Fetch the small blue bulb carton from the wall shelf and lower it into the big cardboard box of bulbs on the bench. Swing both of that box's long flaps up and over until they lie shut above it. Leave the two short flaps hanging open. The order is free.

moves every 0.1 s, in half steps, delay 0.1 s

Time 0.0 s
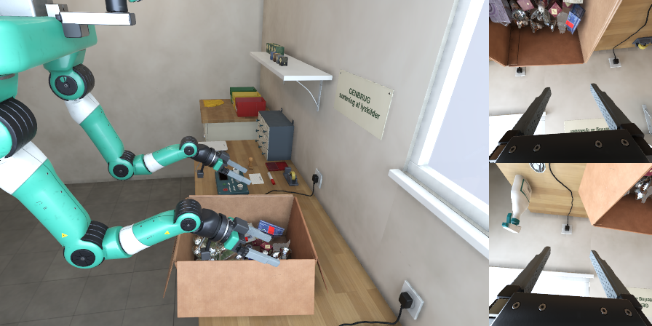C527 R522642397583554514484500599080e413623379 L506643496583554514484500599080e396623478

hold
B500501500
B501505500
B501511500
B502517500
B503522500
B504527500
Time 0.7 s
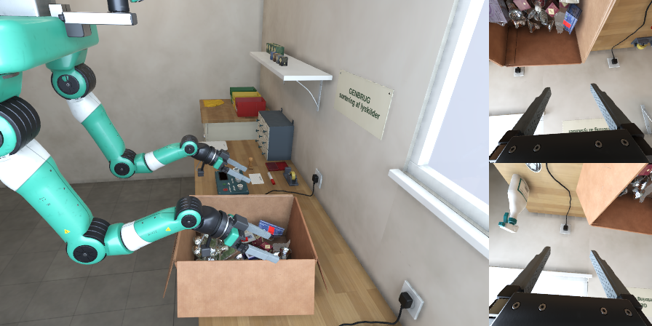C527 R522642402583554514484500599080e412623384 L506643500583554514484500599080e396623482

B504532500
B504537500
B505541500
B506545500
B507550500
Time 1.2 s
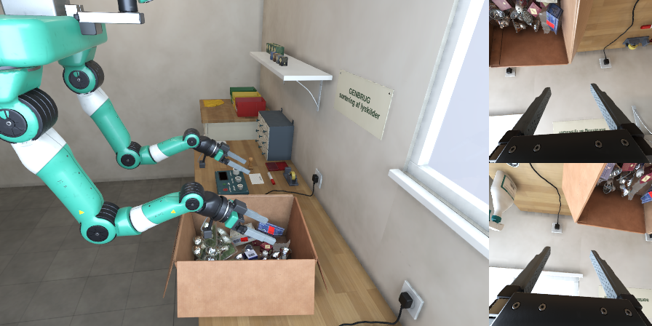C527 R521642420583554514484500599080e412623402 L505643518583554514484500599080e395623500

B507554500
B507557500
B508560500
B508564500
B508567500
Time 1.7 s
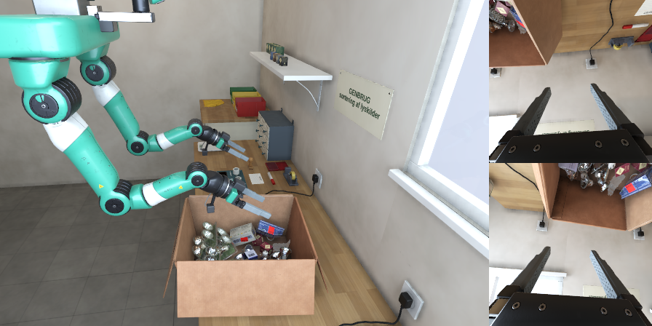C527 R520642449583554514484500599080e411623431 L504643548583554514484500599080e394623530

B509569500
B509570500
B509572500
B509573500
B510574500
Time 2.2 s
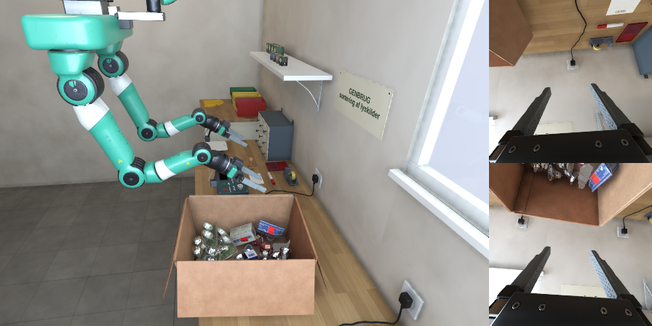C527 R519642487583554514484500599080e409623469 L503643586583554514484500599080e393623567

B510575500
B510575500
B509574500
B509573500
B509572500
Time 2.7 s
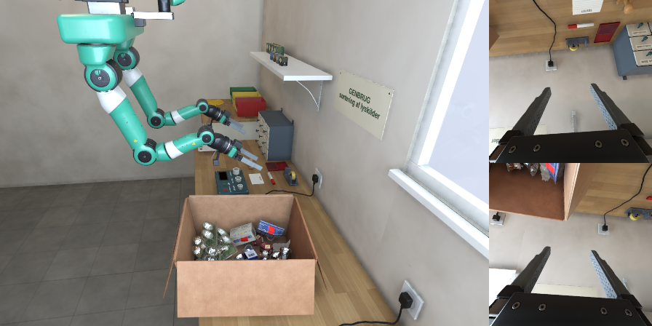C527 R518642528583554514484500599080e408623510 L501643626583554514484500599080e392623608

B509570500
B509568500
B509566500
B508564500
B508561500
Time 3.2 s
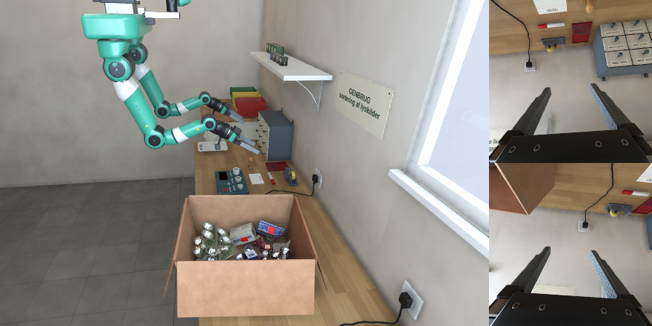C527 R516642566583554514484500599080e407623548 L500643664583554514484500599080e390623646

B507557500
B507553500
B506549500
B506545500
B505541500
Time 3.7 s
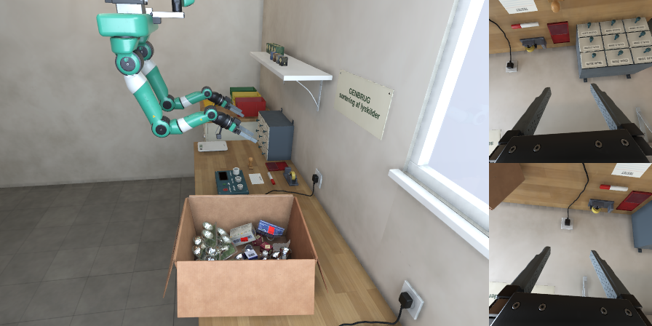C527 R515642596583554514484500599080e405623578 L499643695583554514484500599080e389623676

B505536500
B504531500
B503526500
B503521500
B502516500
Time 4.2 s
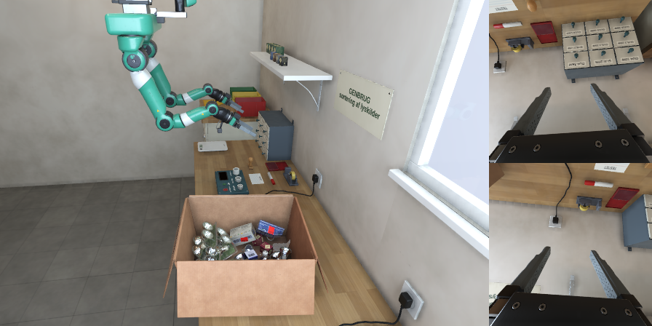C527 R514642615583554514484500599080e405623597 L498643714583554514484500599080e388623695

B501510500
B500505500
hold
hold
R472504499500500498500 L508454501502500486497
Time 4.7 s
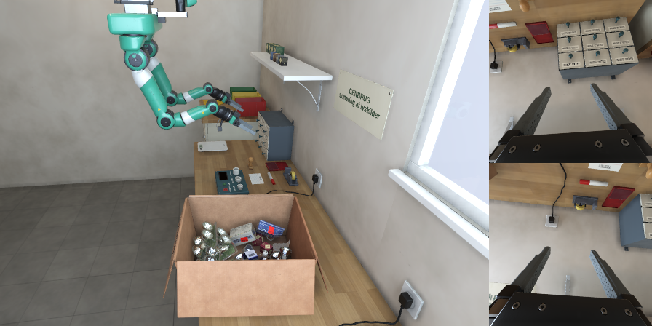C527 R514642620583554514484500599080e404623602 L498643718583554514484500599080e388623700

R442508501502500496500 L515406504505500473493
R418512502 L519370506506500465500
R415512500 L519360506506500463496
R415510500500500498500 L521356506506500465500
R415512500 L521356506506500465497
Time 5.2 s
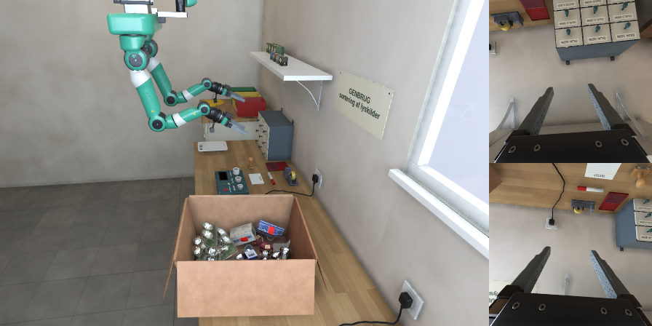C527 R502644620584552514484500599080e392626600 L501624719591538515484500599069e389623700

R415512500 L521356506506500467500
R415514500500500502500 L519356506506500467496
R413514500 L519356506504500469500
R413514498498500504500 L521356506504500469497
R413514500499500506500 L525358505505500471500
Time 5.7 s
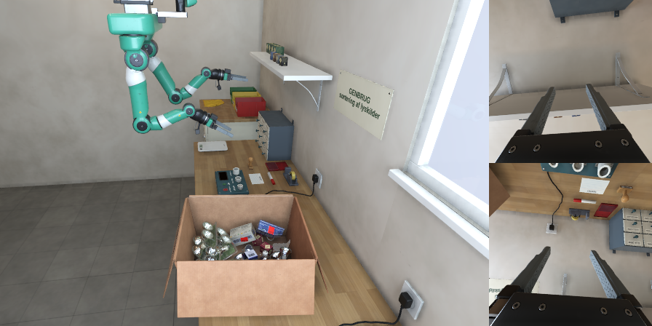C527 R483646620584552514484500599080e374627596 L505592720598514516484500599062e396619702

R415514500499500506500 L531360506505500473500
R415514500499500506500 L541366509503500477500
R419514499499500506500 L552372510502500482500
R443508499 L568384512
R472504499500498504500 L576398513
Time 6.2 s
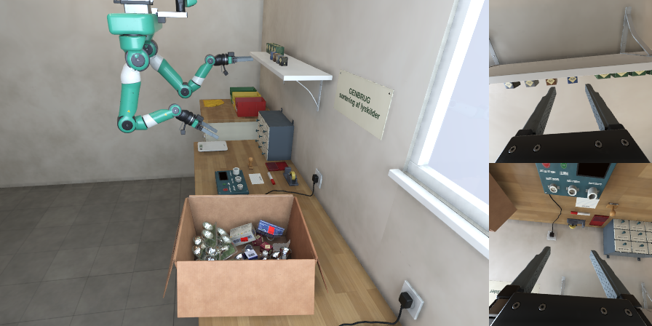C527 R464649620582556513484500599080e358623589 L513562722599495516484500599059e411609705

L557432509
L529466505
hold
hold
hold
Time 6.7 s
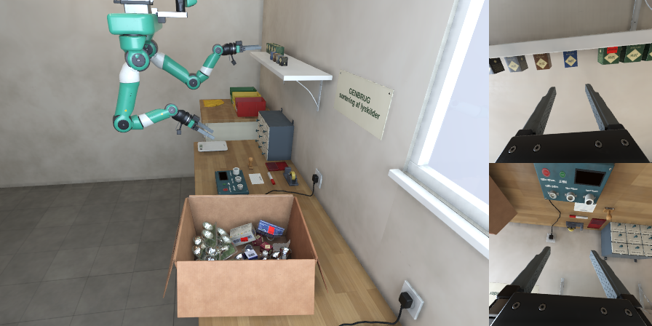C527 R461650620581557514483500599080e356622587 L523548724598493516484500599059e423597707

L531518508499504510497
L560534515499510522500
L579540519497512529500
L574538516498510530500
L568534510497508529500
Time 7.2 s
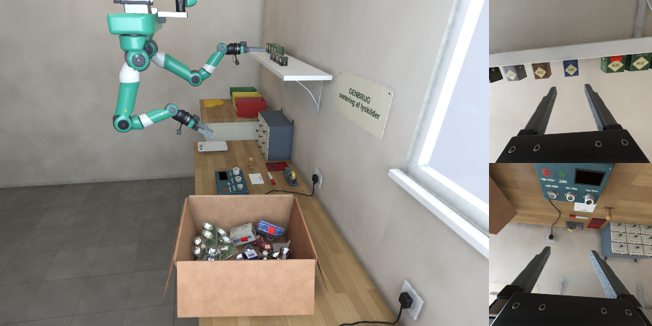C527 R461650620581557514483500599080e356622587 L532552726599503512488500599056e426592709

L559528509497504527500
L553524508497502525500
L549520506497500527497
L545520503498500532500
L536520502496500537500
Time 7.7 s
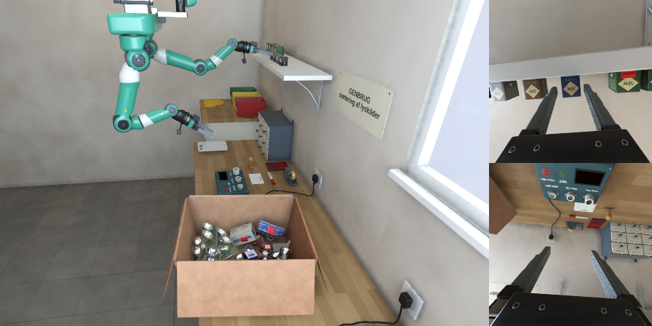C527 R461650620581557514483500599080e356622587 L545558728597523508491500600053e434575712

L522514501497500529500
hold
hold
L500500500500500502497
hold
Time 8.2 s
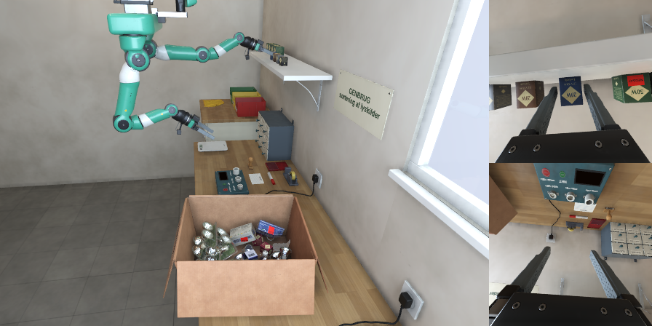C527 R461650620581557514483500599080e356622587 L550561728592539508492500600053e438559712

L500500500500500500497
hold
L500500500500500500497
hold
L500500500500500500497
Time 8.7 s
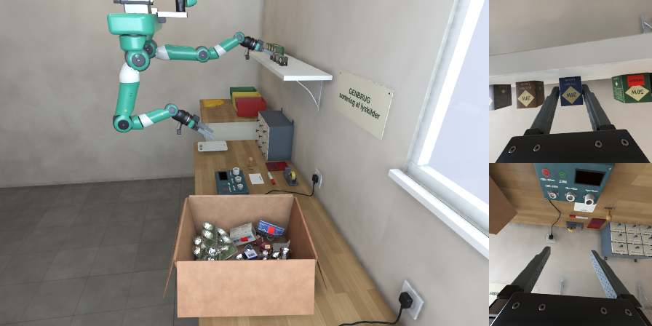C527 R461650620581557514483500599080e356622587 L550561728592539508492500600045e438558712

hold
L500500500500500500497
hold
L500500500500500500497
hold
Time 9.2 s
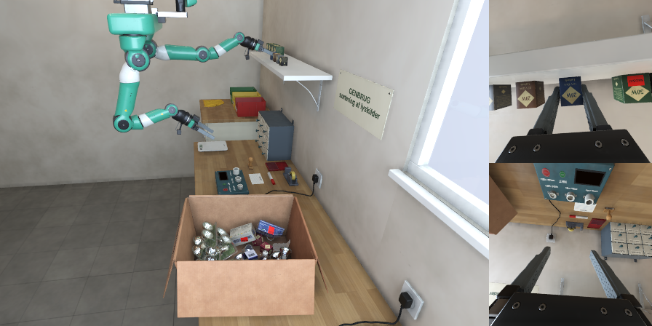C527 R461650620581557514483500599080e356622587 L550561728592539508492500600036e438558712

L500500500500500500497
hold
hold
hold
L490478499502500484500
L476458499502500468500
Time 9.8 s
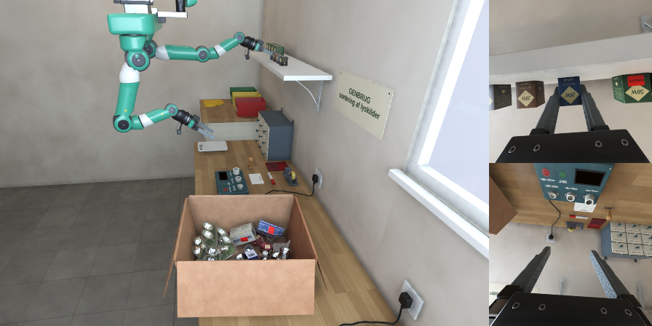C527 R461650620581557514483500599080e356622587 L550561728592539508492500600035e438558712

L449456496503500455500
L425464493505500453500
L398476490505500453500
L378482488503500455500
L368496487504500463500
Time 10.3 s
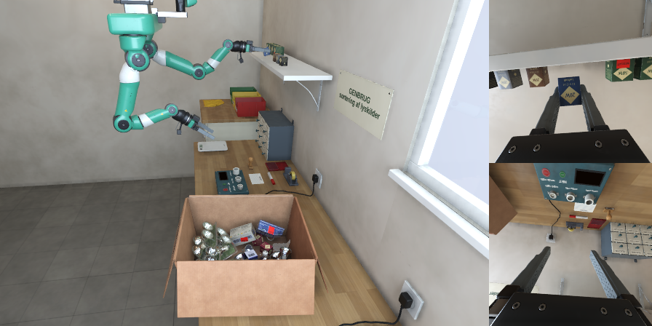C527 R461650620581558514483500599080e356622587 L535553727599508509491500600035e430584711

L365512483503500471500
L374536476502500482500
L384560471501500488500
L398584468500500498500
L409598466499498506500
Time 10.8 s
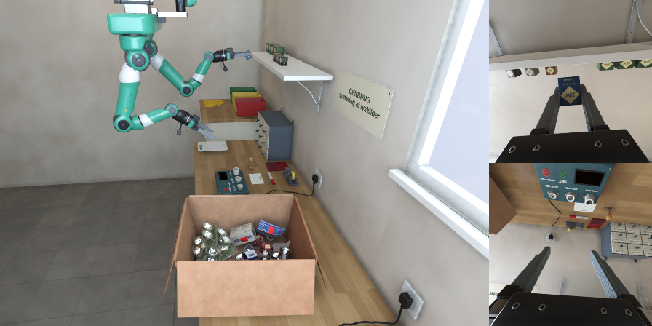C527 R461650620581558514483500599080e356622587 L508559722599491509491500600035e411609708

L417606465497498512500
L419610465498498516500
L419614463498498518500
L419614463498498520500
L419616463497498523500
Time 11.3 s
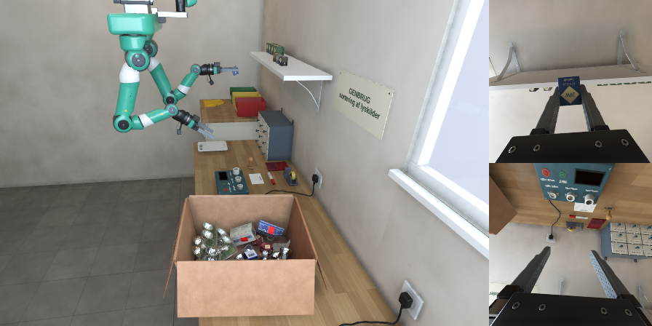C527 R461650620581557514483500599080e356622587 L489583715599501511489500599035e387623701

L419616465497498525500
L419616465497498529500
L419614465497498529500
L419614465496498531500
L417614463496498531500
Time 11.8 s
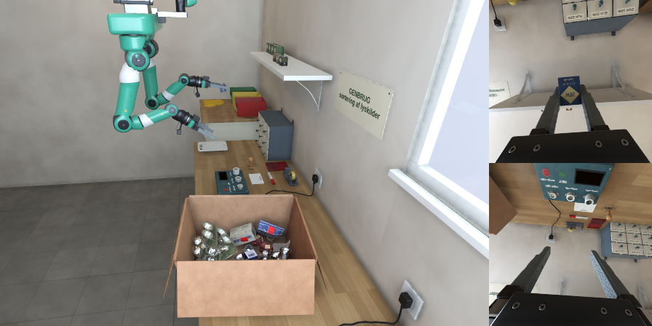C527 R461650620581557514483500599080e356622587 L469610706597523513487500599035e357627696

L417614463496498531500
L417614463497498529500
L417614465497498527500
L417612463497498527500
L415612464497498525500
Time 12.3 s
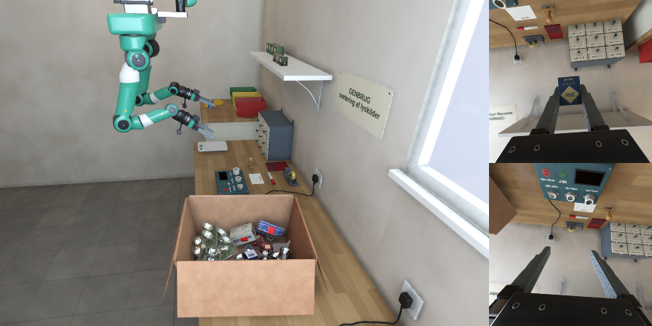C527 R461650620581557514483500599080e356622587 L453633699590541513485500599035e341623700

L421606465496498521500
L445572478497498512500
L473536489
hold
hold
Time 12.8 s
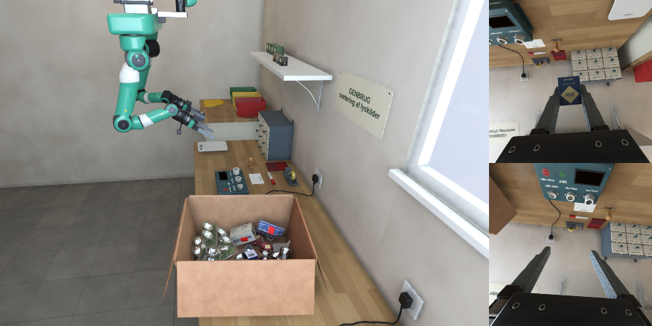C527 R461650620581557514483500599080e356622587 L440650694585551514484500599035e333619712

hold
hold
B500497500
B500492499
B501485499
B502479498
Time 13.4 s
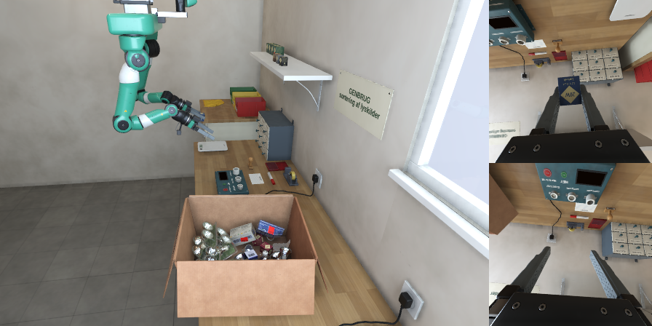C527 R461650618581557514483500599080e356622586 L440650692585551514484500599035e333619710

B502473498
B502468498
B502463497
B502457497
B502452496
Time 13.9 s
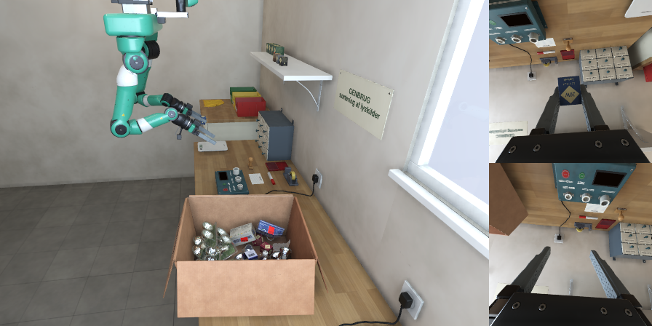C527 R465650601581557513484500599080e359622571 L445650675585551513485500599035e337619696

B503448496
B503444496
B503440496
B504436495
B504434495
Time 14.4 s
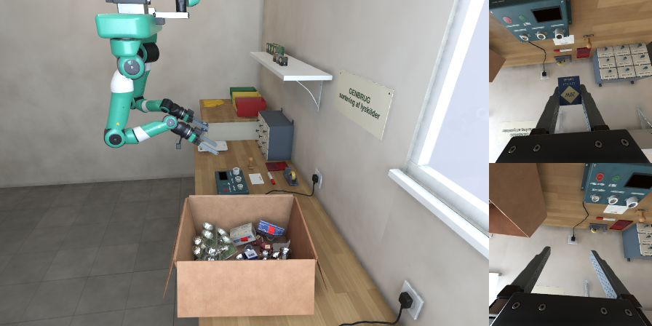C527 R470650570581557512486500599080e364622543 L451650644585551512486500599035e344619668

B504431494
B503429494
B504427494
B504427495
B504426495
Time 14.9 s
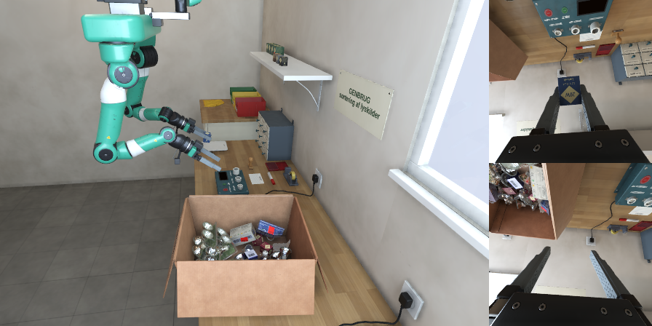C527 R477650530581557510488500599080e370622506 L459650605585551510489500599035e352619632

B504426494
B504426494
B504427495
B504429495
B504431494
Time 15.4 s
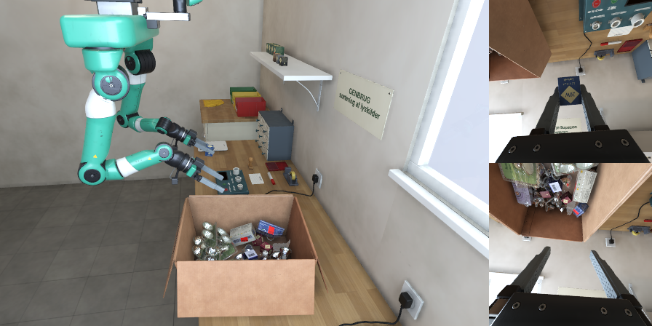C527 R483650485581557508490500600080e376622460 L467650560585551508491500600035e362619586

B504433495
B503436495
B503439495
B503443496
B503447496
